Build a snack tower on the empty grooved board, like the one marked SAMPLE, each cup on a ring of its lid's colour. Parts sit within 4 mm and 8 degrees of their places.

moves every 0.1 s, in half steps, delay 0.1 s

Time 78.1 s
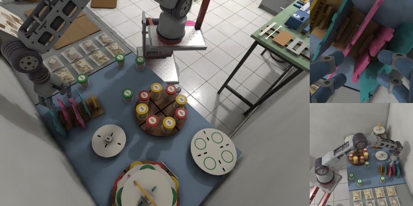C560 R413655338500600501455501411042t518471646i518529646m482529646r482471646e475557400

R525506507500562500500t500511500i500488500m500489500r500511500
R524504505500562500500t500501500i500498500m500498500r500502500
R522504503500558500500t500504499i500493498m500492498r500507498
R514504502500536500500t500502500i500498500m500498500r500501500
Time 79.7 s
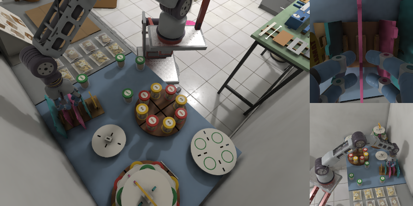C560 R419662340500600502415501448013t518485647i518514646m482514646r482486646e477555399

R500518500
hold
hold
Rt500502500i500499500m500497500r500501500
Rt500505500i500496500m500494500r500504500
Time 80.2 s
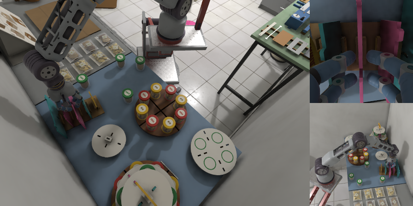C560 R419666340500600502415501448014t518485647i518515646m482515647r482485646e476557398

Rt500505500
Rt500505500i500496500m500494499r500504500
Rt500505500i500496500m500494500r500505500
Rt500503500i500496500m500494500
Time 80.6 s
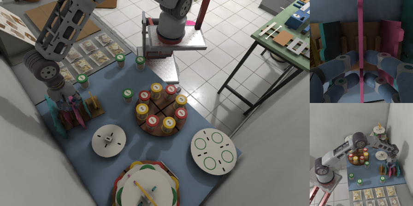C560 R419666340500600502415501448004t518491647i518511646m482509647r482489646e476557398

Rt500500499i500495500m500500499r500501500
Rt500511494i500486493m500484491r500514493
Rt500522488i500473484m500470482r500529483
Rt500530482i500464474m500461472r500538473
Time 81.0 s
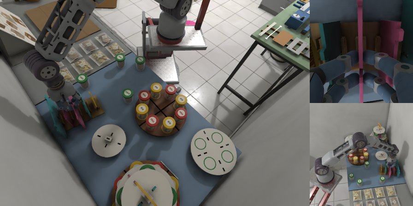C560 R419666340500600502415501447001t518491647i518508647m482508647r482491647e476557398

R500496500t500528482m500462473
R500476500t500527483
R500450500
R503422500
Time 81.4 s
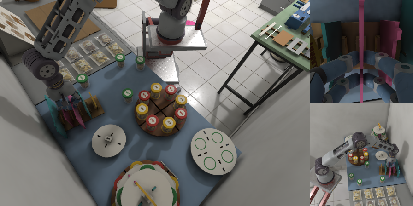C560 R419664340500600502415501447000t518493646i518508646m482507646r482492646e477556399

R506404501
R520394500502498499500
R538398502
R564418503500498500500
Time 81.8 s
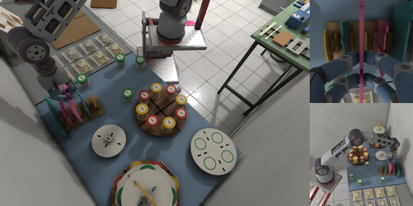C560 R422644340500600502415501447000t518493646i518508646m482507646r482492646e481548403

R585442504500498500500
R602472504500496500500
R610492504502496499500
R612504504502496499500
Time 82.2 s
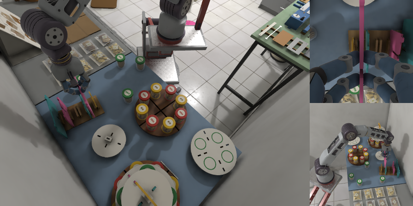C560 R440634340499600501416500445000t518493646i518508646m482507646r482492646e493536408

R612508504500496500500
R611510506499496498500
R611510506500496497500
R611512506502496499500
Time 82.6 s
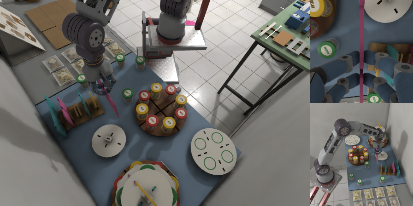C560 R463635341500600502418501443000t518493646i518508646m482507646r482492646e505528412

R612510504500496500500
R612510504499494498500
R611510506
R611510506502496499500
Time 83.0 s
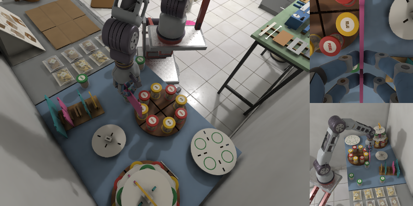C560 R486638342499600501420500440000t518493646i518508646m482507646r482492646e516523415

R611510503500496500500i500464474m500463474
R611510506499496498500
R605510505500496497500
R590506504502496499500
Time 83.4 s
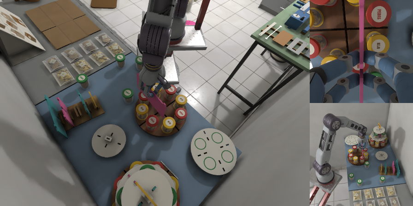C560 R509640343499600501422500438000t518493646i518508646m482507646r482492646e526520417

R568506502
R538502502
R513502501
hold
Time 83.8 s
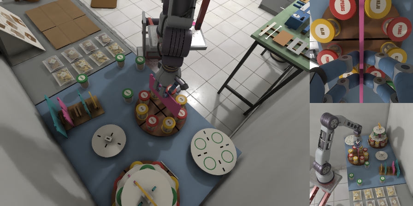C560 R521641344499600502423500437000t518493646i518508646m482507646r482492646e531520417

hold
R500514500499496498500
R500532497496494498500
R500548497
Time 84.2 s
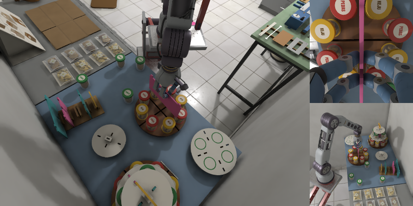C560 R521643344500600501424501435000t518493646i518508646m482507646r482492646e531520417

R500552500
R500556500
R500556500
R500552500
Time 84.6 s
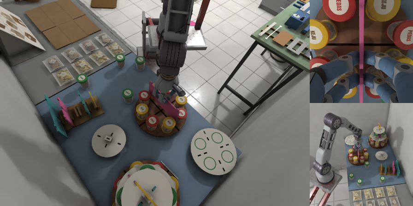C560 R521654343500600500424500435000t518493646i518508646m482507646r482492646e530523411

R500540500
R500524500
hold
hold
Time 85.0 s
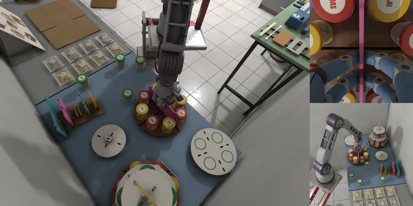C560 R521661343500600500424500435000t518493646i518508646m482507646r482492646e529526405

hold
R500502500
R500506500
R500508500
R500510500
R500510500
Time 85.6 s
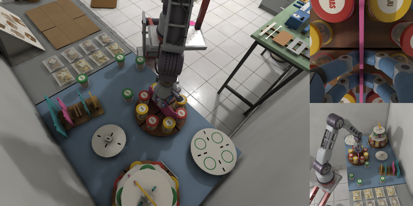C560 R521662343500600500424500435000t518493646i518508646m482507646r482492646e529527405

R500510500i500463473
R500508500
R500510500
hold
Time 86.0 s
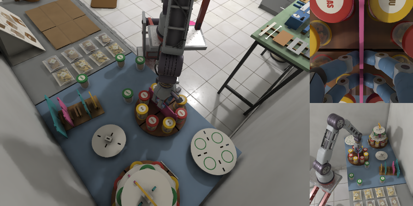C560 R521664343500600500424500435000t518493646i518508646m482507646r482492646e529528403

R500504500
hold
hold
R500500500
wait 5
Rt500518490i500474484m500474485r500525485
Rt500504498i500493497m500493497r500507497
Rt500499500i500500501m500500501r500500501
Ri500501500m500501500r500499500
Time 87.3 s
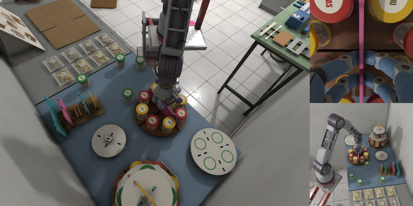C560 R521665343500600500424500435000t518492646i518508646m482507646r482491646e529528403

hold
Rt500500499i500500499m500500499r500500499
Rt500497499i500503499m500503499r500497499
Rt500494500i500505500m500506500r500495500
Ri500505500m500506500r500494500
Rr500497501
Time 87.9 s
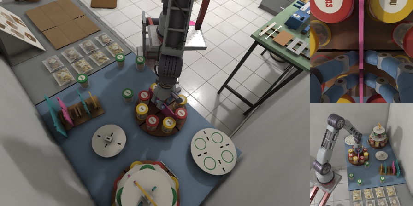C560 R521665343500600500424500435006t518489646i518511646m482510646r482489646e529528403

R500492500i500501500m500501500
R500468500
R490444500
R462436496
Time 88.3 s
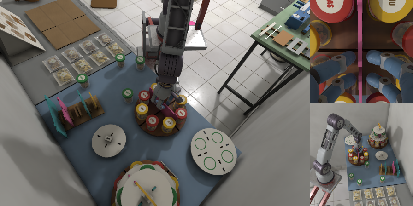C560 R521662343500600500424500435014t518485646i518515646m482515646r482484647e529527404

R430446492502502499500
R405468488502504499500
R392486488500504500500
R389500487501504502500
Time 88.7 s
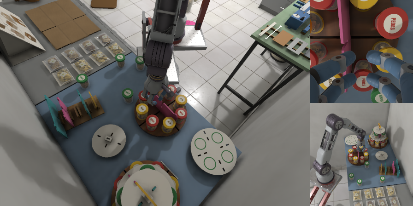C560 R509652342501600500423501436014t518485646i518515646m482515646r482485647e524524410

R389504487501504502500
R388506486501504502500
R386504487500504503500
R389504487500504503500
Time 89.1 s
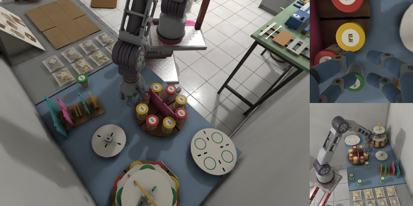C560 R486652339501600501422501438014t518485646i518515646m482515646r482485647e514529406

R389504487500504500500
R389506487500506500500
R388506486
R388504486500504503500
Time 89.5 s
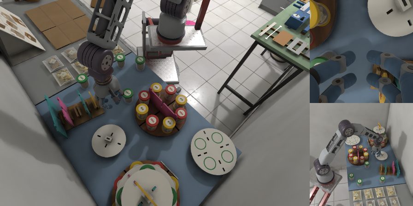C560 R463653337501600501420502441014t518485646i518515646m482515646r482485647e502535403

R388504486501504502500
R389504487501504502500
R389506487500504500500
R389506487498504501500
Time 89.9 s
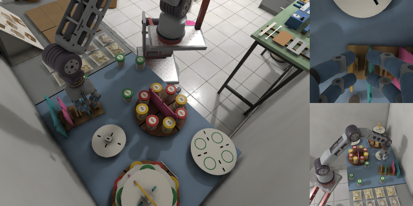C560 R442654334501600502418502443014t518485646i518515646m482515646r482485647e489545399

R389506487500506503500
R391504486
R396504487500504500500
R412504488500504500500
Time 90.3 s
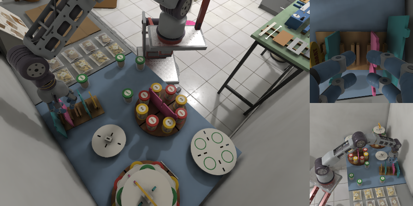C560 R416655331500600502416501446014t518485646i518515646m482515646r482485647e476559396

R432504492
R465502496
hold
hold
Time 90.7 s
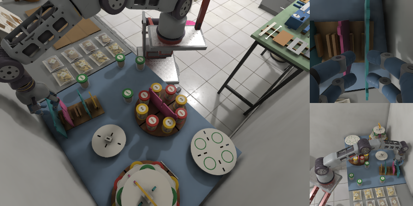C560 R402656330501600502415502447014t518485646i518515646m482515646r482485647e468573394

hold
R495512494
R490526490
R490538490
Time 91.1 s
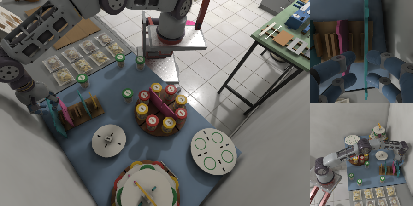C560 R402656329500600502415501447014t518485646i518515646m482515646r482485647e468574394

R495536496
R499538498
R500532500
R500520500
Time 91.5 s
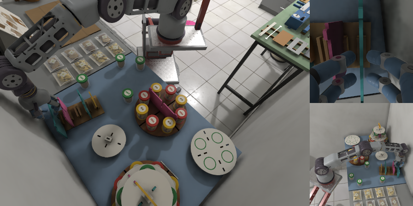C560 R401664328500600502415501447014t518485646i518515646m482515646r482485647e466580392

R500508500
hold
hold
Rt500501500m500499500r500502500
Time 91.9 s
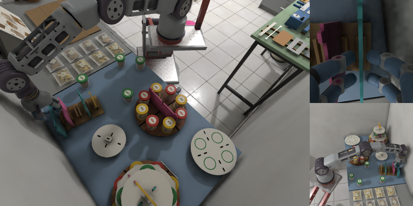C560 R401667328500600502415501447014t518485646i518515646m482515646r482485647e466581392

Rt500504500i500496500m500496500r500505500
hold
Rt500504500m500496500r500505500
Rt500504500i500496500m500496500r500505500
Rt500504500i500496500m500496500r500505500
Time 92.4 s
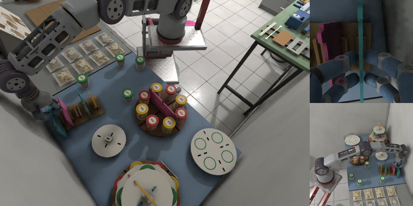C560 R401667328500600502415501447006t518490646i518511646m482511646r482490647e466581392

Rt500504500i500496500m500496500r500503499
Rt500504498i500494497m500493497r500508496
Rt500514492i500478488m500478488r500523487
Rt500524485i500466477m500465476r500535476
R500496500t500526484i500464475m500463474r500538473
R500476500
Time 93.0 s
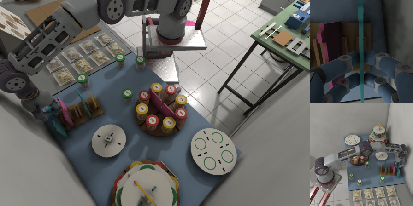C560 R401667328500600502415501447000t518493645i518508645m482508646r482493646e466581392

R500452500
R501422502r500536474
R506404501500502500500
R520394503500506500500
